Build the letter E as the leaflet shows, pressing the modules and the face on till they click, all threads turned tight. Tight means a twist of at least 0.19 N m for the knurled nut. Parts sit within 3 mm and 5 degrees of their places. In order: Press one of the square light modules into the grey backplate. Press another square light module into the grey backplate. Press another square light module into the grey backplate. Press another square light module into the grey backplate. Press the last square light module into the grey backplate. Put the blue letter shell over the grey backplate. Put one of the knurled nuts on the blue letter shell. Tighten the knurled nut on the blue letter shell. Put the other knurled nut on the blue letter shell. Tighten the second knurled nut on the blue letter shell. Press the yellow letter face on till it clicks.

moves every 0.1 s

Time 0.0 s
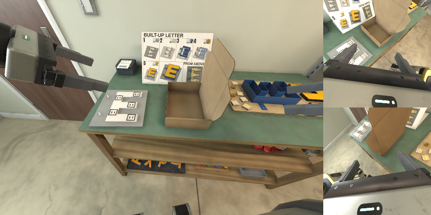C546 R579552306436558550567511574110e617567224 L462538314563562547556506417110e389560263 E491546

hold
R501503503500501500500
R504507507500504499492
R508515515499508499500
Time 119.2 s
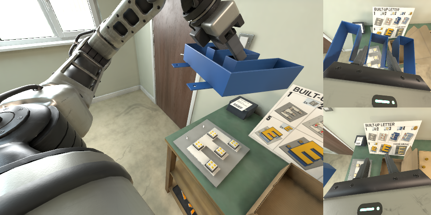C540 R600524279548564560578500437044e611508188 L546524331574566515520500402052e449528342 E544540

R500500501
hold
hold
hold
L501505500500502500500
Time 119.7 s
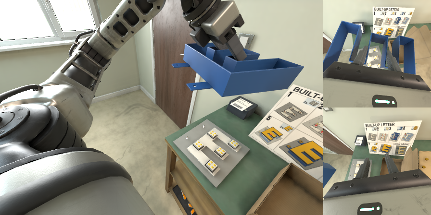C540 R600524279548564559578500437044e611508188 L546524331574566514520500402052e449528342 E544540

L503513499500505500500
L506525499500510500500
L508535498500514500500
L509543498500517500500
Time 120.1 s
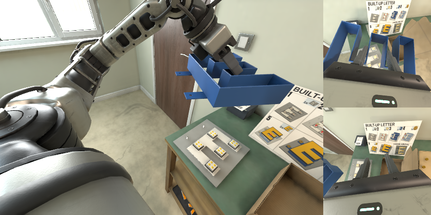C540 R600524279548564559578500437044e611508188 L548535330575566504505500400052e446534342 E544540

L510546498500518500500
L511547498500518500500
L511547497500518500500
L511547497500518500500
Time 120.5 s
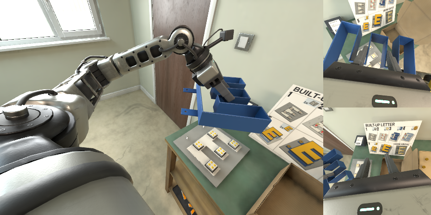C540 R600524279548564559578500437044e611508188 L553553329573566485481499402052e446544341 E544540

L511547498500519500500
L511547498500519500500
L510547498500518500500
L510547498501518500500
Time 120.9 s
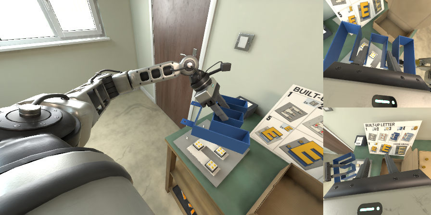C540 R600524279548564559578500437044e611508188 L558576328565566463451499413052e452554339 E544540

L511547498501519499500
L511548497501519500500
L510548497500518500500
L508546498500516500500
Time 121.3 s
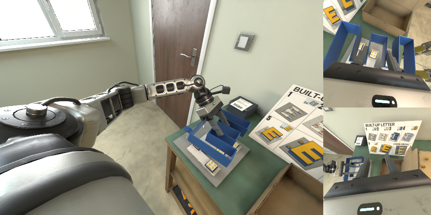C540 R600524279548564559578500437044e611508188 L563598327552566446428499430052e465563337 E544540

L506542499501513500500
L503531500501508500500
L501519500501504500500
L500509500
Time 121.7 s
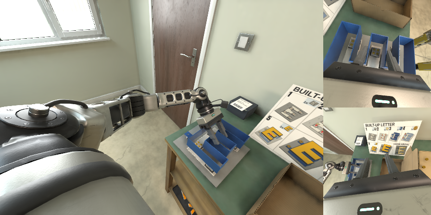C540 R600524279548564559578500437044e611508188 L564611327544566439420499441052e474568333 E544540

L500502500
L500499501500500500500
hold
hold
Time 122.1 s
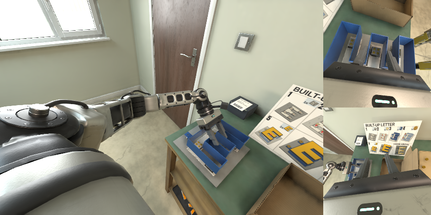C540 R600524279548564559578500437044e611508188 L565613327544566439419500441052e474568333 E544540

hold
L499500500
L498502499
L498505499
L499505500
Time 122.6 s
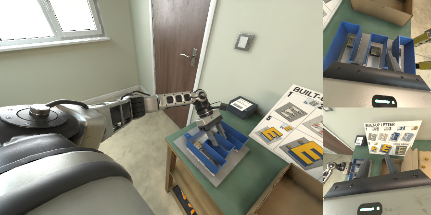C540 R600524279548564559578500437044e611508188 L564614327544566439419500441052e474569333 E544540

L500505500
L500505500
L500506500
L500506500
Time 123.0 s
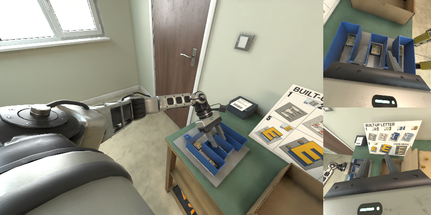C540 R600524279548564559578500437044e611508188 L564616327544566439419500441052e474570332 E544540

L500505500
L500504500
L500503500
L500503500
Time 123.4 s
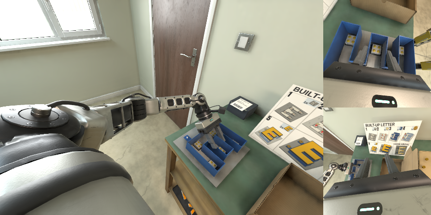C540 R600524279548564559578500437044e611508188 L564619326544566439419499441052e475570332 E544540

L500503500
L500502500
L499501500
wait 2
L500501500500500500512
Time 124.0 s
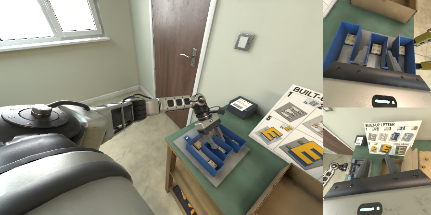C540 R600524279548564559578500437044e611508188 L564619326544566439419500441052e475571332 E544540

L500500500
L500499500
hold
hold
hold
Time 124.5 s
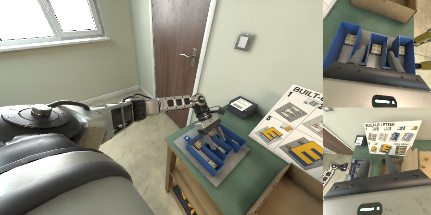C540 R600524279548564559578500437044e611508188 L564619326544566439419500441064e475571332 E544540

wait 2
E494500
E475500
E447499
E415499
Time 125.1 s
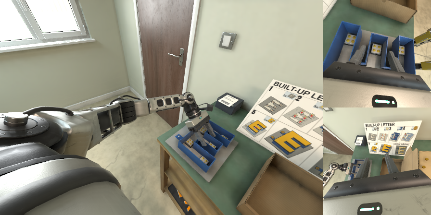C540 R592524292540564565585500448044e616508203 L551619334552566445428500431064e461571327 E536540

E386499
E364499
E349499
E344499
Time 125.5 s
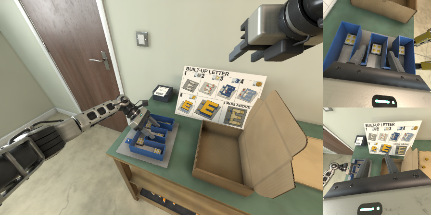C540 R541524332497564577600500504044e610508272 L483619345573566483478500402064e413571289 E502539

E348500
E361500
E383500
E412499
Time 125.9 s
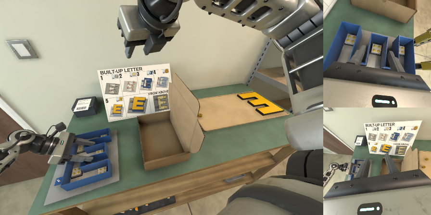C540 R482524339458564564584500555044e572508322 L426619320571566523531500405064e394571236 E472539

E446499
hold
hold
hold
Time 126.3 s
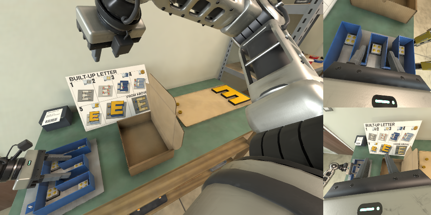C539 R462524334447564555572500569044e554508334 L410619304566566536548500412064e394571216 E461539

hold
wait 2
R505502504499499499500 L500494500
R510505509498497498500 L501487500
R519509518497495497500 L508482499500499500500
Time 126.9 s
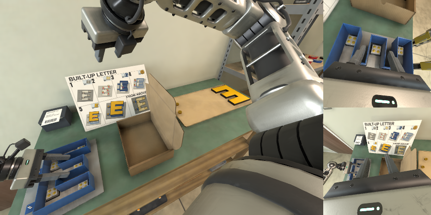C539 R464525336447566553571500571044e557510334 L410617304566566536549500413064e393570216 E461539

R527513525495493495500 L518480498500498500500
R533516530494491494500 L531481496500496499500
R536517533494490493500 L543482495501494499500e494498480
R537518534494490492500 L548483494501493499500
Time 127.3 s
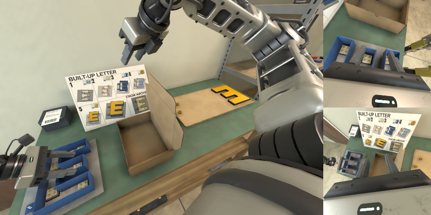C539 R477532348447574541561500579044e573519331 L423608303564566540554500416064e391569209 E461539

R537518533495490492500 L548482494501493499500
R537518533495490492500 L546484494500494499500
R537518534495490491500 L540486495500495499500
R537518534496490491500 L529489496501496499500
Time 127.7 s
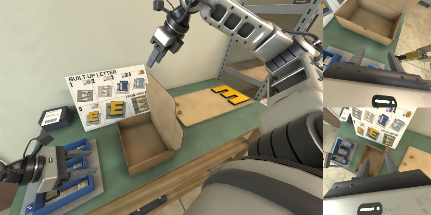C539 R493540363451583526548501588044e582525327 L442601300560565547562500421064e390568205 E461539

R537518534496490491500 L518493498
R537518534497490491500 L508497499
R537518534497490491500e497499502 L503499500
R537519535497490490500e493497504
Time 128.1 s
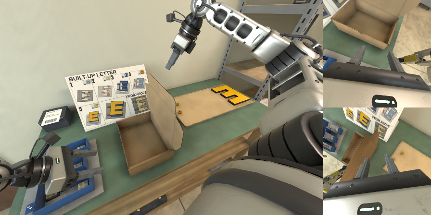C539 R510548378460590514534501594044e582527327 L447600300559564549563500422064e390568205 E461539

R536519534498490490500e489497507
R533525531498490490500
R529533526498490490500
R521542519499490490500
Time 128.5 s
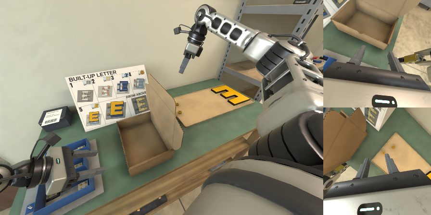C539 R525559391472596505520501598044e577527330 L447600300560564548563500422064e390568205 E461539

R513549513500490491500
R508552507500491491500
R504554504500493492500
R501554502500493493500
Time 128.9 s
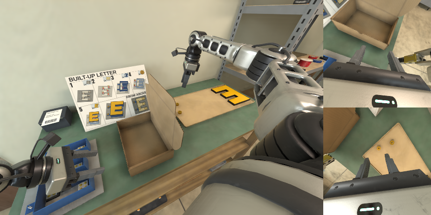C539 R529579395483598501507500600044e573532332 L447600300560564548563500422064e390568205 E461539

R501553501500493493500
R500553500500493493500
R500553500501493494500e487512506
R500549500501494494500
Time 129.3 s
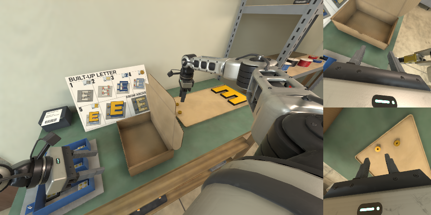C539 R529605395494600499495500600044e568537335 L447599300560564548563500422064e390568206 E461539

R500542500501495495500
R500532500500496497500
R501520500500498498500
R500508500
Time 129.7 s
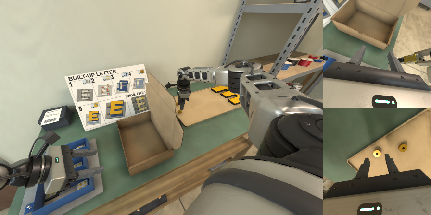C539 R529619396500600499490500599044e563542336 L447599300560564548563500422064e390568206 E461539

R500502500
hold
hold
hold
R500505500500499500500
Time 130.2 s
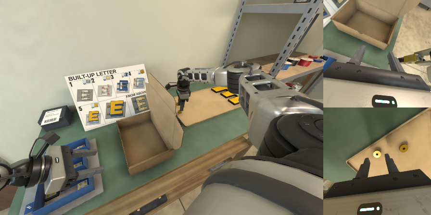C539 R529620396500600500490500599044e563542336 L447599300560564548563500422064e390568206 E461539

R500511500501498500500
R499517500
R500519500500499500500
R500517500
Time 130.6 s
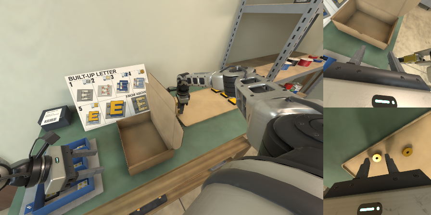C539 R529627396500600500488500599044e561545336 L447599300560564548563500422064e390568206 E461539

R500512500
R500506500
hold
R500500500
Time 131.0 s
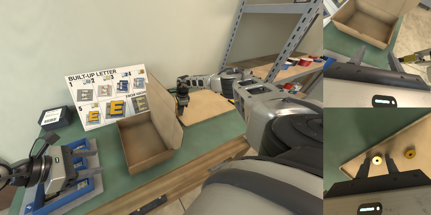C539 R529629396500600500487500599044e560547336 L447599300560564548563500422064e390568206 E461539

R500500500500500500460
R500500500500500500460
R500500500500500500476
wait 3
R500493500
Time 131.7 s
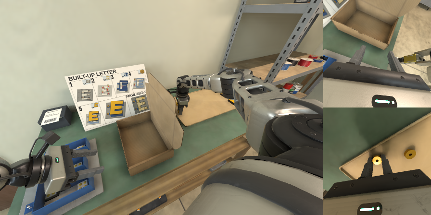C539 R529629396500600500487500599024e560547336 L447599300560564548563500422064e390568206 E461539

R501485499500501500500
R505479494500504500500
R510476488500508501500
R518473481500513502500
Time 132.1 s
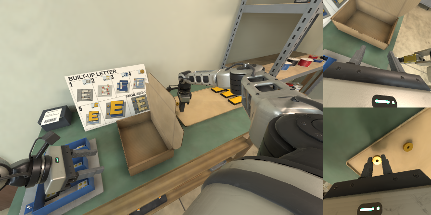C539 R531621393500600501494499600024e567542335 L447599300560564548563500422064e390568206 E461539

R522471475500517502500
R524471473499519502500
R524472473499519502500
R524472473500519502500
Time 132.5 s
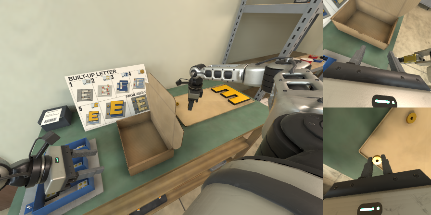C539 R541609382497600501521499598024e585536325 L447599300560564548563500422064e390568206 E461539

R524472472500519502500
R525473471500519502500
R525473471500519502500
R526472470500519502500
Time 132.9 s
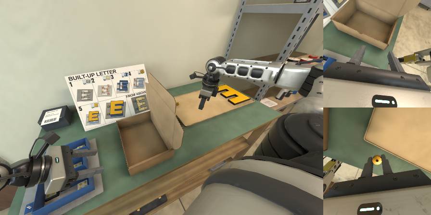C539 R552597369494600504548499588024e600533311 L447599300560564548563500422064e390568206 E461539

R527473468500519501500
R527473466500519501500
R528473465500518501500
R528473465500518501500e518502457
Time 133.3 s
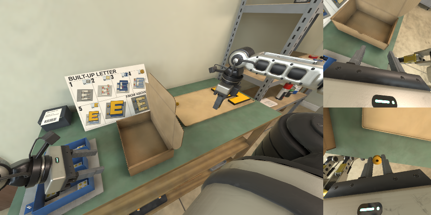C539 R564585355494600507570499571024e610532293 L447599300560564548563500422064e390568206 E461539

R526473465500519501500e513503459
R521474468500519500500e509502465
R517474472500519500500e506501471
R512474477499519500500e504498479
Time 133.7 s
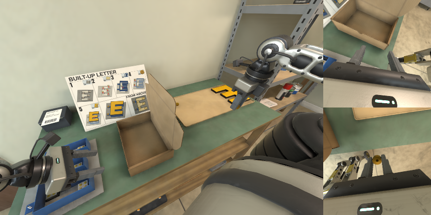C539 R573574341496599510588499548024e615534276 L447600300560564548563500422064e390568206 E461539

R507474481499519500500e502487484 Le500499501
R501475486499519500500e500475489
R496475489498519500500e499476496
R491475495498519500500e497476505
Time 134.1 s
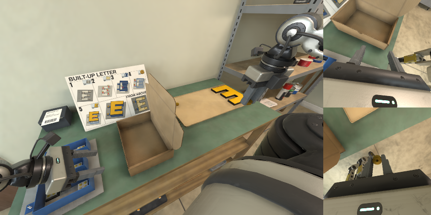C539 R574563334498600509598500521024e615526271 L447600300560564548563500422064e390568206 E461539

R487476499498519500500e495473510
R483476503498518500500e493469513
R480476506499518500500e490469517
R477476509499519500500e489474522
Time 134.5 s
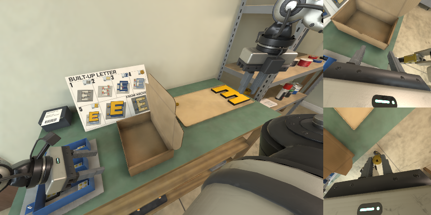C539 R567552335501600507600499492024e612513277 L447600300560564548563500422064e390568206 E461539

R475477511498519501500e486474524
R474477514498519501500e481468523
R472476516499519501500e479470524
R470476516499519501500e478476526
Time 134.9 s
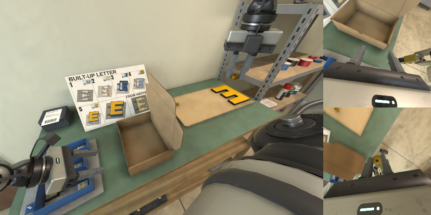C539 R556541340502600503593499464024e604501288 L447600300560564548563500422064e390568206 E461539

R471477516498518501500
R472478516499517502500
R475480514499516502500
R482485510499511501500
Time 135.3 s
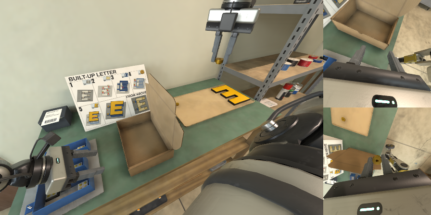C539 R544532347501600500581500441024e593491297 L447600300560564548563500422064e390568206 E461539

R489491507500507500500
R495496503
hold
R500500500500500501500
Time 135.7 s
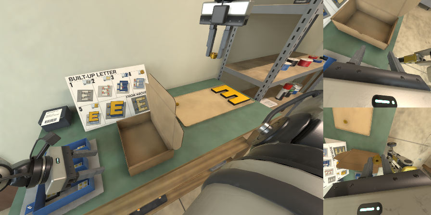C539 R541529349501600500577500436024e590487298 L447600300560564548563500422064e390568206 E461539

hold
hold
B500500504
B500500511
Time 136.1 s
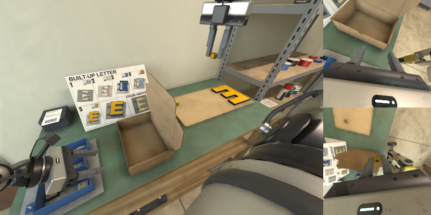C539 R541529349500600500577500436024e590488298 L447600300560564548563500422064e390568206 E461539

B500500519
B500500527
R499500500 L499500500500499500500 B500500535
B500500542
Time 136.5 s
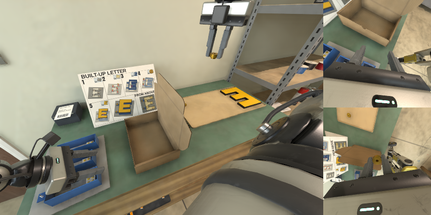C539 R541529349500600500577500436024e589488299 L447600300559564548563500422064e390568204 E461539

B500500548
L500500499 B500500554
B500500560
R499500500 B500500566
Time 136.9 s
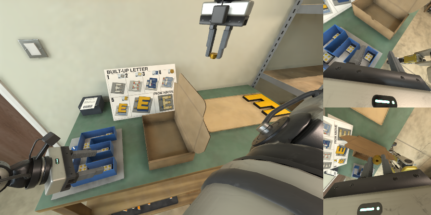C539 R541529349500600500577500436024e590488298 L447599300559564549564500423064e390568205 E461539

B500500571
B500500574
B500500577
B500500580
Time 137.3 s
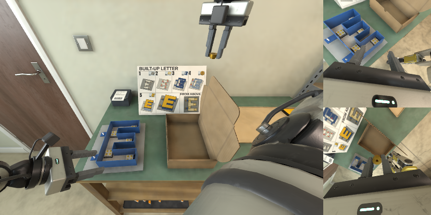C539 R540529349500600500577500436024e590487298 L447599300559564549564500423064e390568205 E461539

L499500500 B500500582
B500500582
B500500582
B500500582
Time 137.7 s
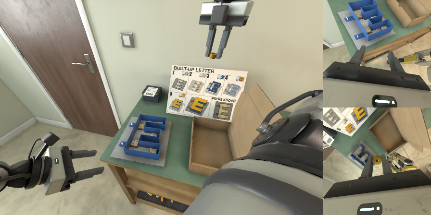C539 R540529349500600500577500436024e590487298 L447599300559564549564500423064e390568205 E461539

B500500581
B500500578
B500500575
B500500572
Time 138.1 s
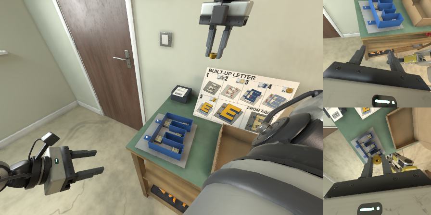C539 R540529349500600500577500436024e590487298 L447599300559564549564500423064e390568205 E461539

B500500568
B500500562
L501500500 B500500557
B500500551
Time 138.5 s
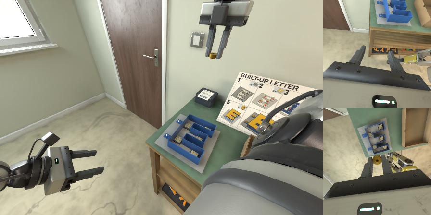C539 R540529349500600500577500436024e590487298 L447599300559564549564500423064e390568205 E461539

B500500544
B500500537
R501500500 B500500530
B500500522
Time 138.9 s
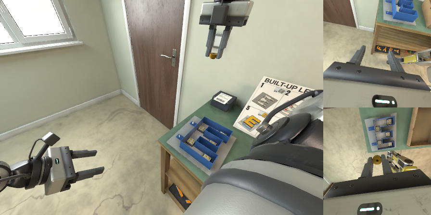C539 R540529349500600500577500436024e589488299 L447599300559564549563500423064e390568204 E461539

B500500514
R501499499 L501500501 B500500507
B493500501
R501500500 B480500499
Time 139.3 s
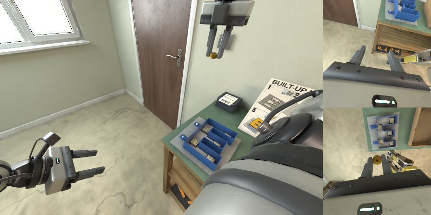C539 R541529349500600500577500436024e591488297 L447600300559564549563500423064e390568205 E461539

B468500498
B467500498
B478500499
hold
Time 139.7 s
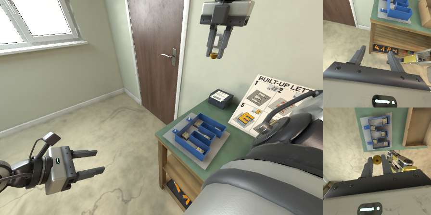C539 R541529349499600501577501436024e589488299 L447599300559564549564501423064e389568206 E461539

hold
hold
hold
hold
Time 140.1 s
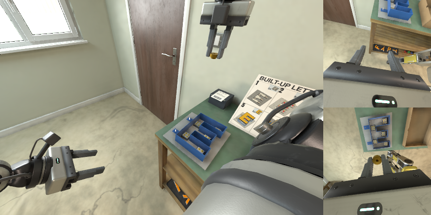C539 R541529349500600500577500436024e590488298 L447599300559564549564500423064e390568205 E461539

hold
hold
hold
R504505498500499500500
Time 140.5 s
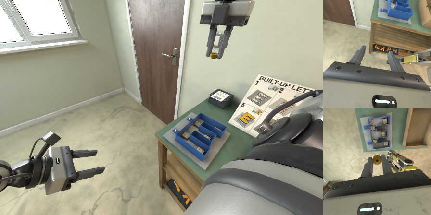C539 R541529349500600500577500436024e590488298 L447599300559564549564500423064e390568205 E461539

R510511497500497500500
R520520495500494500500
R528529492500491500500
R532535490500489500500
